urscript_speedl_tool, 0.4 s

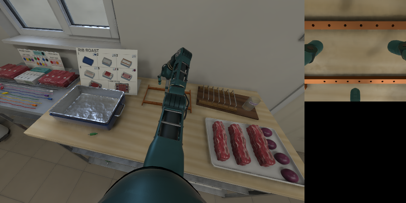R 102 477 579, 0 100 0, 75 0 -66, 110, tips 0 -63 153, 55 32 152, -55 32 153. Base. Head 0 47. Camera 557, 0 73 68, 100 0 0

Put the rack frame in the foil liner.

speedl(in_tool([0.006, 0.014, 0.056, 0.00, 0.00, 0.00]), a=5)
rq_move(65)
set_thumb([0.000, 0.000, 0.000])
set_index([0.000, 0.000, 0.000])
set_middle([0.000, 0.000, 0.000])
set_base([0.000, 0.000, 0.000])
set_head([0.00, 0.00])
